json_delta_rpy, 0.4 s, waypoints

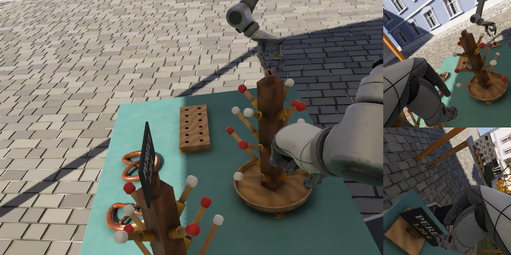R 269 -589 117, 10 41 -91, -97 24 0, 12, tips 15 31 134, 16 70 135, 7 47 80, -11 43 72. L 578 205 322, -8 -28 -96, -27 93 -25, 12, tips 15 -31 134, 16 -71 136, 7 -47 80, -11 -44 71. Base. Camera 835 669 772, -15 -83 -54, -96 25 -13

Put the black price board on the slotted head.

{"right": {"position": {"x": -1.1, "y": 1.7, "z": -30.4}, "rotation": {"roll": 0.0, "pitch": 0.0, "yaw": -0.5}, "thumb": {"thumb_x": -0.3, "thumb_y": 0.2, "thumb_z": 0.0}, "index": {"index_x": -0.7, "index_y": 0.1, "index_z": 0.1}, "middle": {"middle_x": -0.1, "middle_y": 0.0, "middle_z": 0.2}, "ring": {"ring_x": 0.0, "ring_y": -0.1, "ring_z": 0.2}}, "left": {"position": {"x": 0.5, "y": -0.4, "z": -0.2}, "rotation": {"roll": -0.1, "pitch": 0.0, "yaw": 0.0}, "grip": 0.12, "thumb": {"thumb_x": -0.2, "thumb_y": -0.3, "thumb_z": 0.1}, "index": {"index_x": -0.1, "index_y": 0.3, "index_z": 0.0}, "middle": {"middle_x": -0.1, "middle_y": -0.1, "middle_z": 0.2}, "ring": {"ring_x": 0.0, "ring_y": 0.2, "ring_z": -0.3}}, "base": {"forward": 0.1, "left": 0.1, "turn_left": 0.0}}
